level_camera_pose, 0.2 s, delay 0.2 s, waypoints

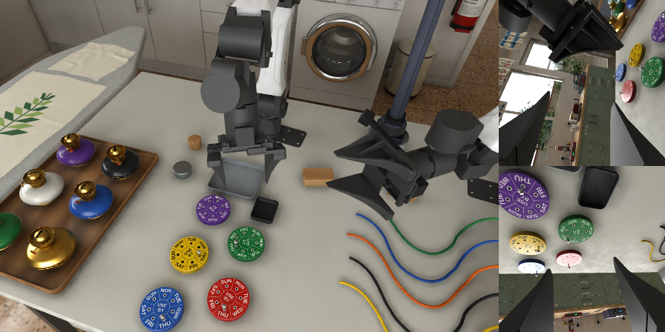R -7 473 423, 8 86 -50, 99 -3 12, 75. L 152 425 405, -93 0 -36, 0 100 0, 75. Camera 604, 0 72 70, 100 0 0
R498618356508586450599497512075 L538606351407500464500600500075

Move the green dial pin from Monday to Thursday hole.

R499617357507586450599498511075 L539606351407501464501600501075
